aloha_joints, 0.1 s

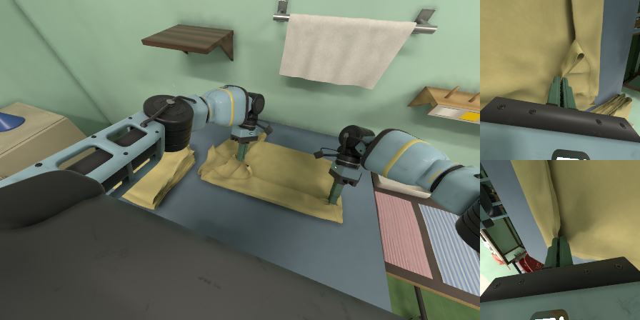R joints 104 18 -103 54 -66 104 -56, 496 -184 25, -64 0 -77, 77 1 -64, 3. L joints 106 8 -107 35 114 -100 -88, 556 161 31, -52 -1 -86, -78 41 47, 3. Torso joints 423. Base. Head 20 52. Camera 177 26 524, 58 21 -78, 35 -94 0
[1.853, 0.139, -1.862, 0.615, 1.988, -1.754, -1.532, 0.03, 1.813, 0.322, -1.795, 0.935, -1.158, 1.808, -0.970, 0.02, 0.423, 0.000, 0.000, 0.000, 0.353, 0.900]

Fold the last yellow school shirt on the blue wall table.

[1.847, 0.130, -1.861, 0.591, 1.977, -1.738, -1.549, 0.00, 1.810, 0.312, -1.796, 0.914, -1.160, 1.811, -0.982, 0.02, 0.423, 0.000, 0.000, 0.000, 0.351, 0.898]
